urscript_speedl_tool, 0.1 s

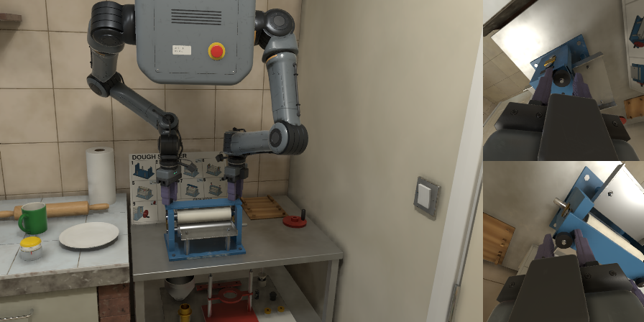R -2 591 1515, 0 100 0, -51 0 -86, 39. L -242 590 1452, 0 100 0, 39 0 92, 39. Base. Camera 761, 1 29 96, 100 -4 0

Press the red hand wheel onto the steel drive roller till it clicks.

speedl(in_tool([0.000, 0.002, -0.037, 0.00, 0.00, 0.00]), a=5) # right
rq_move(149) # right
speedl(in_tool([0.003, -0.005, -0.020, 0.00, 0.00, 0.00]), a=5) # left
rq_move(150) # left
set_base([0.000, 0.000, 0.00])
